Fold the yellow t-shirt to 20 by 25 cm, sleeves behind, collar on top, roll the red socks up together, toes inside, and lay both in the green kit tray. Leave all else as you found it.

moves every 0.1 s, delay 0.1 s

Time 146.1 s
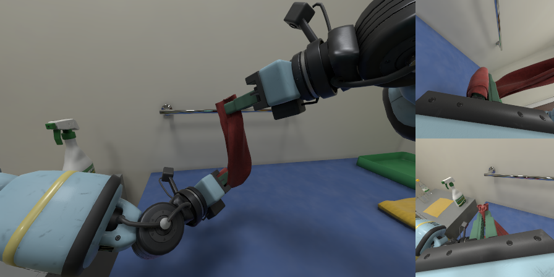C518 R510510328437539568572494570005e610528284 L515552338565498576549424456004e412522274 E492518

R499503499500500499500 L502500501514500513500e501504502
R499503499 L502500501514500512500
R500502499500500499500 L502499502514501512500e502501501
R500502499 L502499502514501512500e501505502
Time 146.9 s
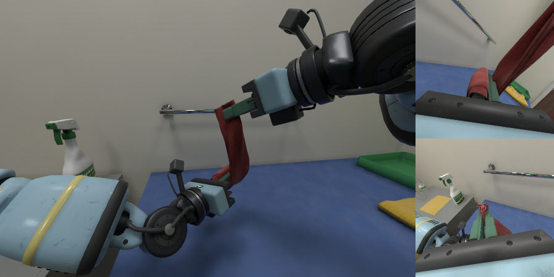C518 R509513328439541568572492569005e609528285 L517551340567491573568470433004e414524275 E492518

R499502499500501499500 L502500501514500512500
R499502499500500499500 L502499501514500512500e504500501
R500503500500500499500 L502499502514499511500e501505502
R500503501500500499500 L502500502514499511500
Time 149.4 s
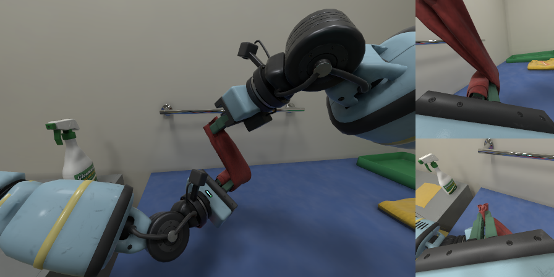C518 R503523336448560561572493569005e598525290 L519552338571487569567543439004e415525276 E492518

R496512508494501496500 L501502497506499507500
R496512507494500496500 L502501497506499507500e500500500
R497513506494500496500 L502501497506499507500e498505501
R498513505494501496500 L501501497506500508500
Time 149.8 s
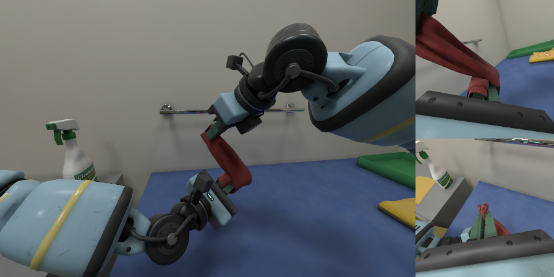C518 R501529340453568556572494569005e594525292 L520552337571489569562555445004e415524276 E492518

R498513505494501496500 L501501497506500508500e498499499
R499513504494500496500 L501501497507500508500e497503500
R500514504494500496500 L501502497507499507500
R500514503494501496500 L501502497506499507500
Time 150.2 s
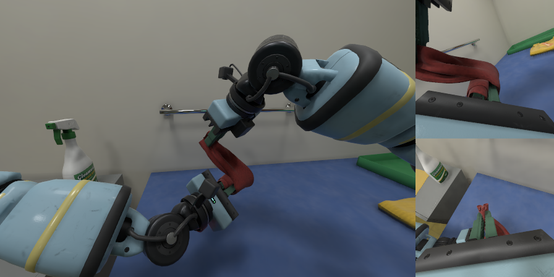C518 R500534342457576549572496569005e590525294 L520553336572490569556567450004e415525276 E492518

R500513501494501496500 L502501497506500507500e502495499
R501512501494500495500 L501501497506500507500e500500500
R501512501495500496500 L501501498506500507500
R502513500495501496500 L501501498506500507500e501500500
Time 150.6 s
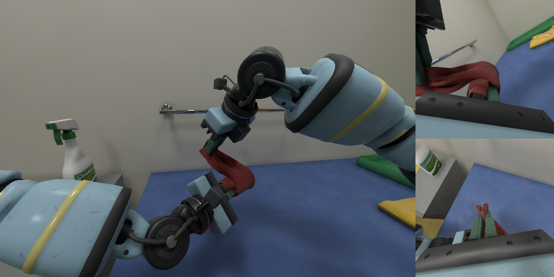C518 R500540343463583543573497569005e586526295 L521554334573492568549576457004e415524276 E492518

R503511500495501496500 L501501497506500506500
R503510499495500497500 L501502497505499506500e498501500
R502510499495500497500 L501501497505500506500
R503509499495501497500 L501501498504500505500e499501500
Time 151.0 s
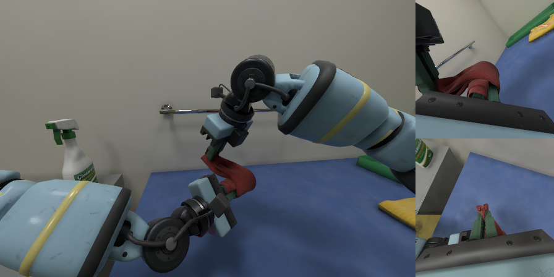C518 R502545343468587537573498568005e585527296 L521554333573493568542584464004e415523276 E492518

R502508498496500497500 L500501498504500505500e498502500
R502507498496500497500 L501501498504500505500
R503506498497500498500 L501500498504500504500e499501500
R503505499497500498500 L501500498504500503500e497505501
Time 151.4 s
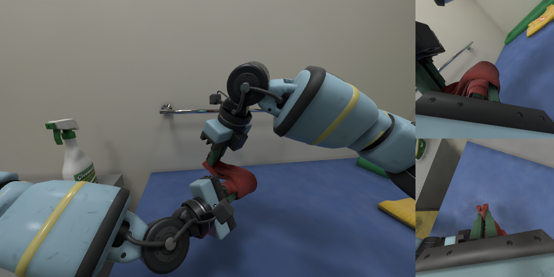C518 R502548342472591531573499568005e583527296 L521554332573494568535588469004e415523276 E492518

R502505499497500498500 L500501499503500503500
R501503499 L500500499502500503500
hold
L501500500
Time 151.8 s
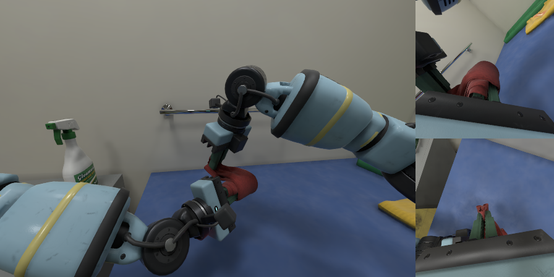C518 R503550341475593528573500568005e583528297 L522555332574495567531591473004e414524276 E492518

hold
hold
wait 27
R500503499
R501507498499501500511
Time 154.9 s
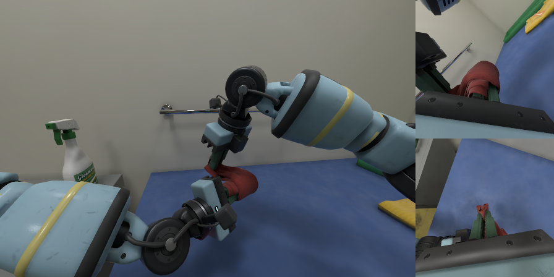C518 R504550341475593528573500568005e583528297 L522555332574495567531591473004e415524276 E492518

R502508498
R503507499500500500523
R502505499
R501504499500500500510
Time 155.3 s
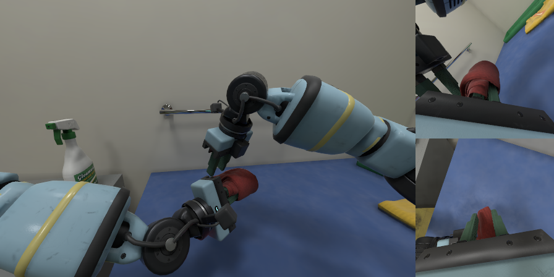C518 R504554341475593527574500568032e584529297 L522555332574495567531591473004e415524276 E492518

R500501499
R499498500
R499492501
R500487501
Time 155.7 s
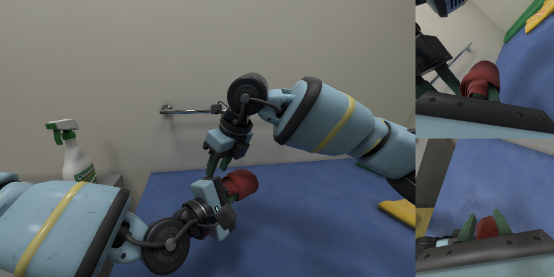C518 R504553340475593527574500567040e584529297 L522555332574495567531591473004e415524276 E492518

R500482501
R500480501500500500503
R502483500499504500500
R504489500497508500500
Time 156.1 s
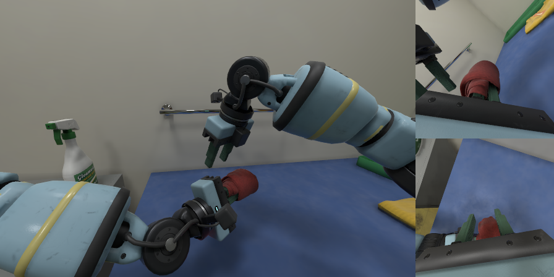C518 R504546341475593527574500567043e582526296 L522555332574495568531591473004e415524276 E492518

R505492499496510500500
R506492499496511500505
R506492499496511500500
R506491499496512500503
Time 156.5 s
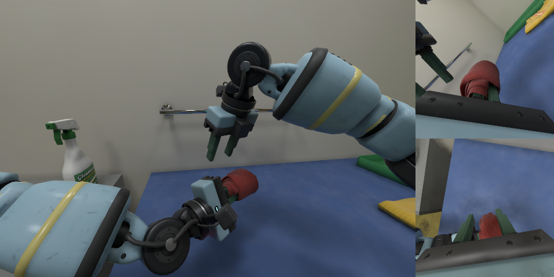C518 R507542341479594526584504555048e581523296 L522555332574495567531591473004e415524276 E492518

R506491499496512500500e497488496
R506492498496513500503e498490496
R506493498496513500500
R505494498496513500504
